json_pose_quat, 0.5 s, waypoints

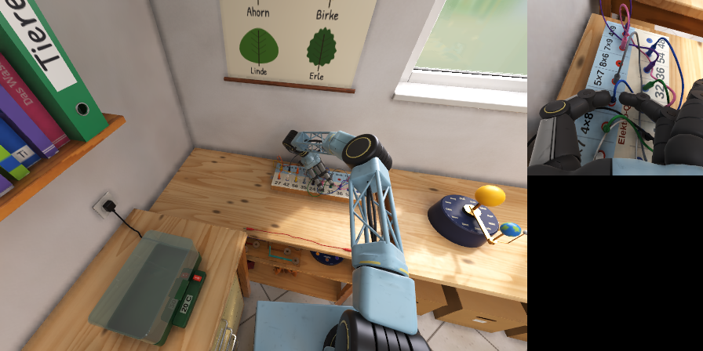R 891 -90 81, -7 -71 -70, -100 2 8, 12, tips 0 -19 158, 30 125 157, 0 16 160, -30 122 160. Base. Camera 21 207 931, 70 4 -72, 5 -100 0
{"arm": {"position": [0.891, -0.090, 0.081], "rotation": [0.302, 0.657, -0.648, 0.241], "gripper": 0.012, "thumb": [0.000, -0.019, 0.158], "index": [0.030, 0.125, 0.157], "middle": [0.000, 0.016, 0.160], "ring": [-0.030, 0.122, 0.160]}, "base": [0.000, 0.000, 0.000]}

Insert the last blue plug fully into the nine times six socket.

{"arm": {"position": [0.891, -0.090, 0.080], "gripper": 0.000, "thumb": [0.000, -0.014, 0.157], "index": [0.030, 0.124, 0.157], "middle": [0.000, 0.008, 0.158], "ring": [-0.030, 0.124, 0.157]}}
